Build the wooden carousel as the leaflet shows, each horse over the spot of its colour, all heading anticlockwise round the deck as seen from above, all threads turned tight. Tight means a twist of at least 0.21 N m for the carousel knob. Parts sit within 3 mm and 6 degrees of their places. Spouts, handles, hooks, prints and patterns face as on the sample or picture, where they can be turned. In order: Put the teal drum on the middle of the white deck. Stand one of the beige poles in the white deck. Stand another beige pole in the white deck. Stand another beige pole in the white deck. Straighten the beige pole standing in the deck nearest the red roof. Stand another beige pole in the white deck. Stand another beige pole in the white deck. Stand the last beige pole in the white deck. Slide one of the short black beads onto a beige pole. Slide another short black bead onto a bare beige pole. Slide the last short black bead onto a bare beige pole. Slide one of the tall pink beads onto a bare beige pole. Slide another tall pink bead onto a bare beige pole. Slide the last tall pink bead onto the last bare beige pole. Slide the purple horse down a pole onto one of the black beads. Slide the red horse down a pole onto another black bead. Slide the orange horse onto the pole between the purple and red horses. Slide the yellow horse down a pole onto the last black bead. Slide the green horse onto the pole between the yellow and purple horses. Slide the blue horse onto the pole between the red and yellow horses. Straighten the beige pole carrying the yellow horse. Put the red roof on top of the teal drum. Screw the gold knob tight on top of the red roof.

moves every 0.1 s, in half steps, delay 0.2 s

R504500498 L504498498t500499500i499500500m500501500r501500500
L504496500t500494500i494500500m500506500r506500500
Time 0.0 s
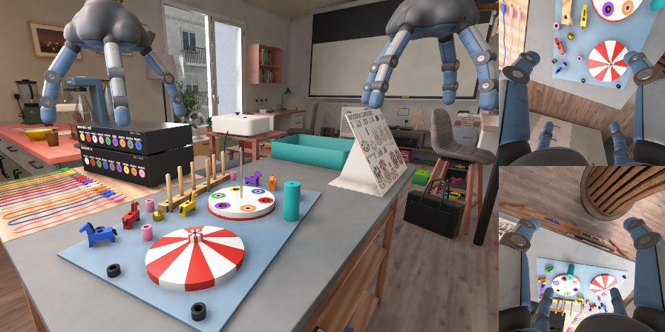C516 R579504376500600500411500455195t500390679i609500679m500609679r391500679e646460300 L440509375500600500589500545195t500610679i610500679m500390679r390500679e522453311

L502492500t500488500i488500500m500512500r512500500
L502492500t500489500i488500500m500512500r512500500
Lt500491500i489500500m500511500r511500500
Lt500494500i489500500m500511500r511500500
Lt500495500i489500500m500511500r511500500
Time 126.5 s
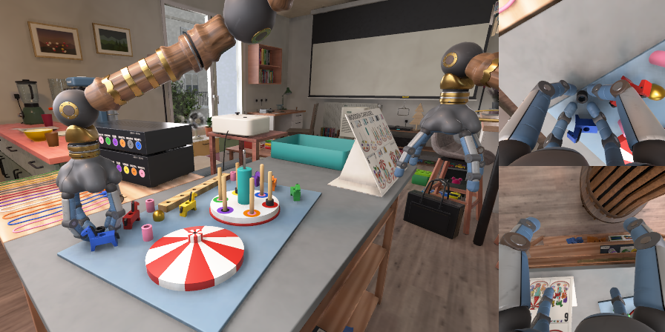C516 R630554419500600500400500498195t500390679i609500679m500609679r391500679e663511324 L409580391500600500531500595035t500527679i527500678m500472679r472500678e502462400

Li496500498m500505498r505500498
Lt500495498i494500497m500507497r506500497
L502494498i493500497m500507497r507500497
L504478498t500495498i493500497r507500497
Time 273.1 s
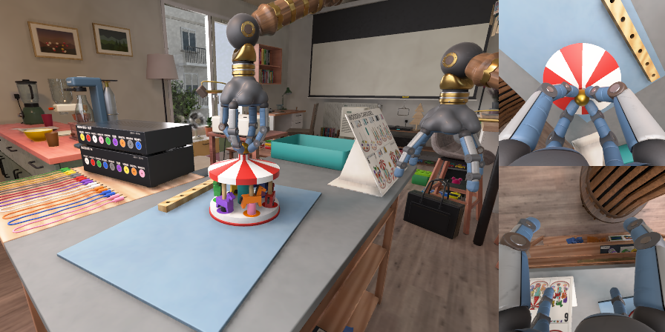C516 R630554419500600500400500498195t500390679i609500679m500609679r391500679e663512324 L497536426500600500409500542023t500522678i522500678m500479679r478500678e586417447

L502498498502592500500
L502498498502596500500e520538491
L502498498500598500500
L502498498500598500500
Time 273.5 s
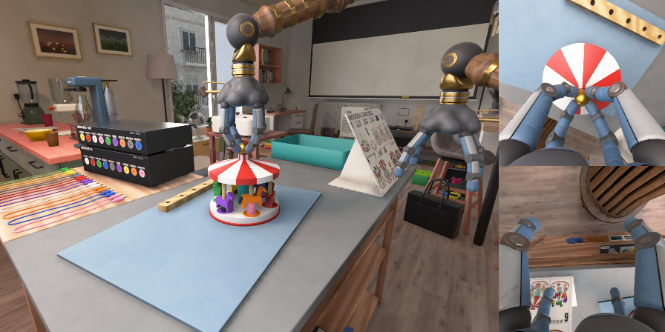C516 R630554419500600500400500498195t500390679i609500679m500609679r391500679e663512324 L497537426500600500447500585023t500522678i522500678m500479679r479500678e590424446

L502498498502600500500
L502498498502602500500e517548483
L502498498500602500500
L502498498500602500500
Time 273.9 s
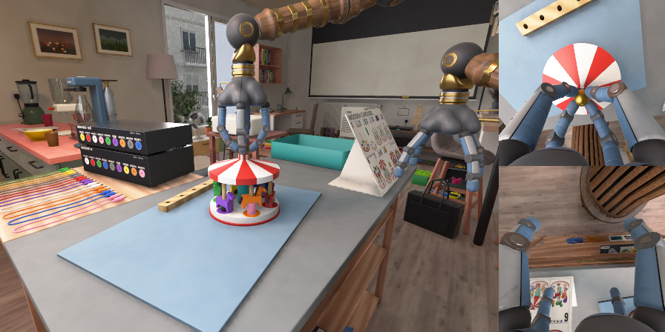C516 R630554419500600500400500498195t500390679i609500679m500609679r391500679e663512324 L497537426500600500510500600023t500522678i522500678m500479679r479500678e594434443

L502498498502602500500e513552477
L502498498502602500500t500490495i484502492r517499491
L502498498500602500500
L504498498500602500500e509556472
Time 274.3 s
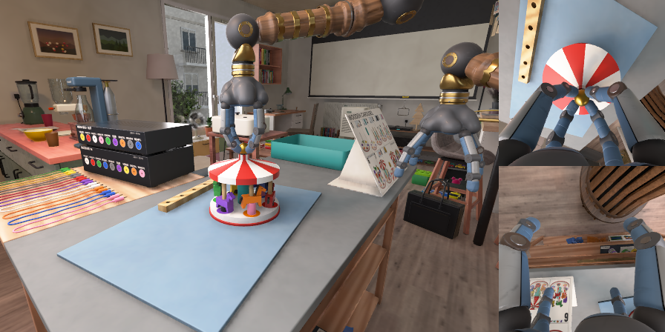C516 R630554419500600500400500498195t500390679i609500679m500609679r391500679e663512324 L497537426500600500583500556023t500522678i522500678m500479679r479500678e598446438

L504498498502602500500
L502498498502602498500
L502498498500604498500e499562462
L504498498500606500500
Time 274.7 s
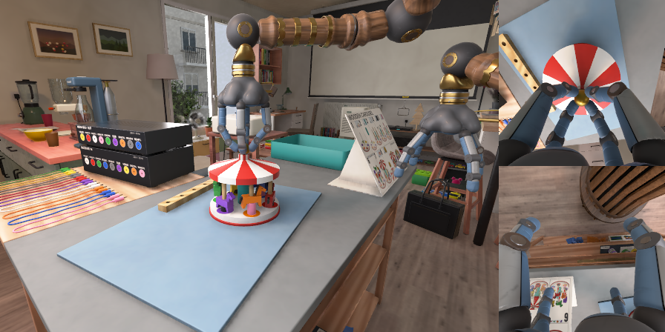C516 R630554419500600500400500498195t500390679i609500679m500609679r391500679e663512324 L497537426500600500598500481023t500522678i522500678m500479679r479500678e601459431

L504498498502606500500e498564454
L504498498502606500500
L504498498500608500500e488564448
L502498496500608500500
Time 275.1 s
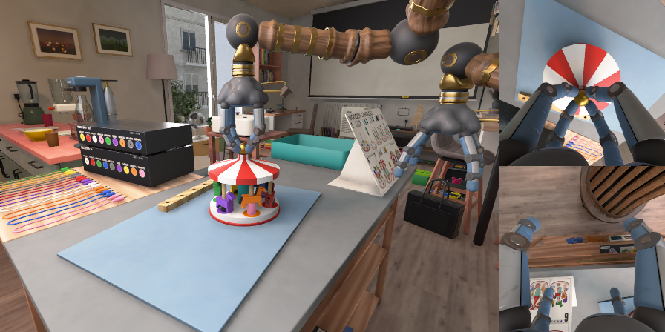C516 R630554419500600500400500498195t500390679i609500679m500609679r391500679e663512324 L497537426500600500563500422023t500522678i522500678m500479678r478500678e601473421

L502498496500606498500e478560443
L502498496500606498500
L502498496502606500500e470558437
L502498496502600500500e476542453
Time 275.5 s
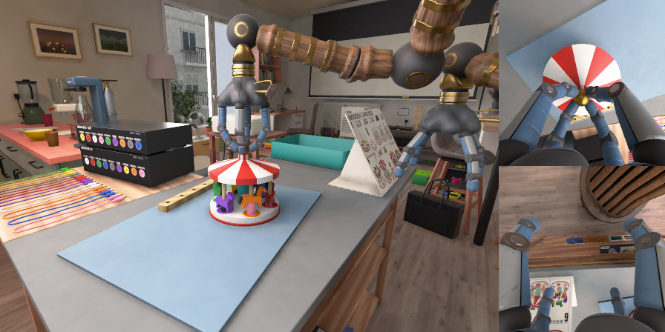C516 R630554419500600500400500498195t500390679i609500679m500609679r391500679e663512324 L497537426500600499476499403023t500522678i522500678m500479678r478500678e597487409

L502498496502582500500e494508490
L502498496500558500500e505486518
L502498496500528500500
hold
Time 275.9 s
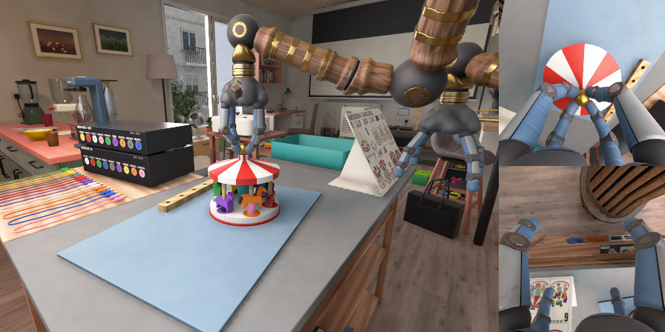C516 R630554419500600500400500498195t500390679i609500679m500609679r391500679e663512324 L497537426500600500417500444023t500522678i522500678m500479678r478500678e594496400

hold
Lt500491495i486501493m499514493r515499492
Lt500496498i494500497m500506497r506499497
Lt500501500i501500500m500499500r499500500
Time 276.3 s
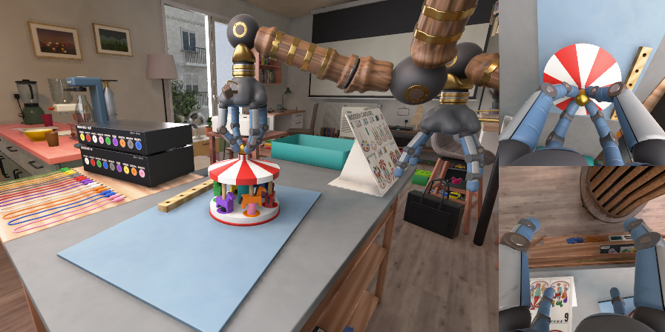C516 R630554419500600500400500498195t500390679i609500679m500609679r391500679e663512324 L497537426500600500410500456023t500522678i522500678m500479678r478500678e594495401

Lt500501500
Lt500502500i502500500m500499500r499500500
Lt500502500i502500500m500498500r498500500
L502498498500500500500t500504500i504500500m500496500r497500500
Lt500503500i503500500m500496499r497500499
hold
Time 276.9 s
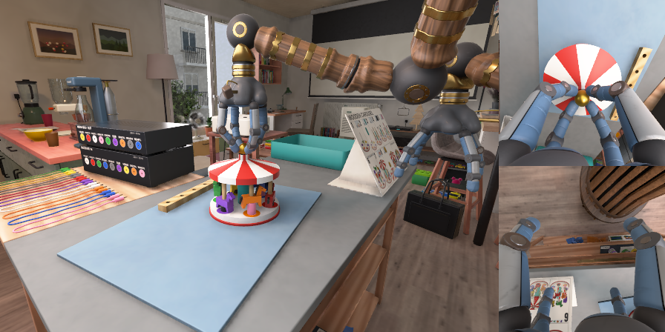C516 R630554419500600500400500498195t500390679i609500679m500609679r391500679e663512324 L497537426500600500411500455029t500525678i525500678m500476679r475500679e594495401

Lt500501500i501500500m500497500r498500500
Li501500500
hold
Lt500501500r499500500
L502496498500496500500e505488514
L502496498500490500500i501500500r499500500e511476528
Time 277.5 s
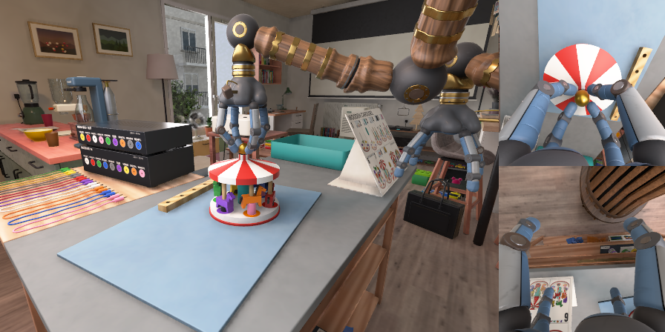C516 R630554419500600500400500498195t500390679i609500679m500609679r391500679e663512324 L497537426500600500411500455036t500528678i528500678m500472678r472500679e594495401

L502498500500472500500e518460545
L502498498500450500500
L502496498500438502500e516456543
L502498498500422502500
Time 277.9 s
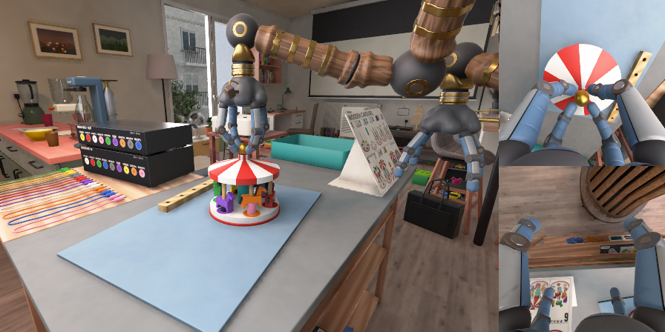C516 R630554419500600500400500498195t500390679i609500679m500609679r391500679e663512324 L497537426500600500413500450037t500529678i528500678m500472678r471500679e596490407

L504498498500404500500e514438554
L502496498498396500500
L502496500498394500500e508432554
L502498498498392500500
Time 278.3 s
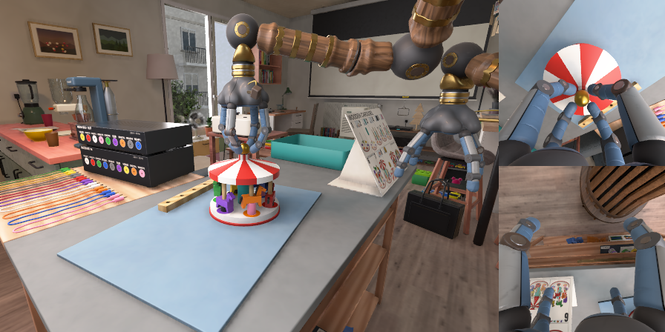C516 R630554419500600500400500498195t500390679i609500679m500609679r391500679e663512324 L497537426500600500452500412037t500529678i529500678m500472678r471500679e600478417

L502498498498394500500e502432546
L502496498498404502500
L504496498500412502500e501466520
L502498498500414500500
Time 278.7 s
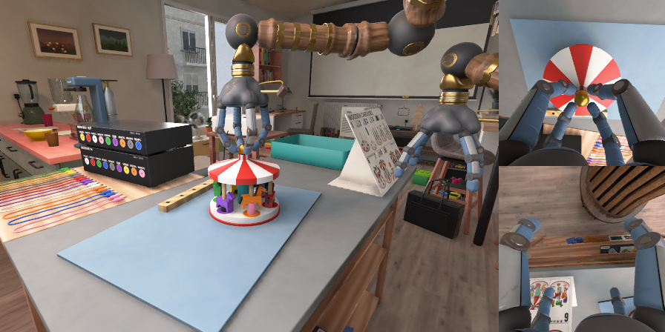C516 R630554419500600500400500498195t500390679i609500679m500609679r391500679e663512324 L497537426501600500540500408037t500529678i529500678m500472678r471500679e600464428

L502498498500408500500
L502496498500402500500e491442530
L502498498500398500500
L502498500500398500500e487442529
